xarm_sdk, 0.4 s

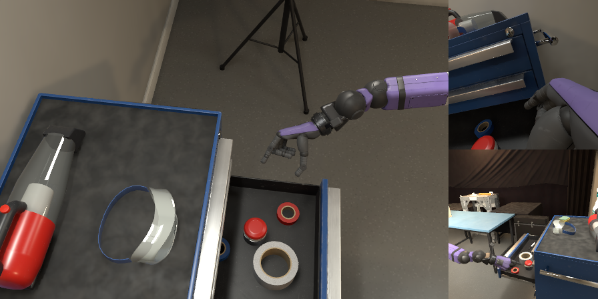R 357 185 826, 23 79 -57, 96 -27 1, 50, tips 15 0 122, 15 94 121, 6 36 86, -8 31 78, -18 32 70. Camera 434 792 1848, 6 -53 -85, -99 -12 0
arm.set_servo_cartesian([357.2, 185.1, 826.1, 179.5, -55.2, 74.7])
arm.set_gripper_position(456)
arm.move_thumb(15.4, 0.3, 121.6)
arm.move_index(15.4, 94.5, 121.1)
arm.move_middle(6.1, 36.0, 86.5)
arm.move_ring(-8.2, 31.0, 77.9)
arm.move_little(-18.1, 32.0, 70.0)

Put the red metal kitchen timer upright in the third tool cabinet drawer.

finish()
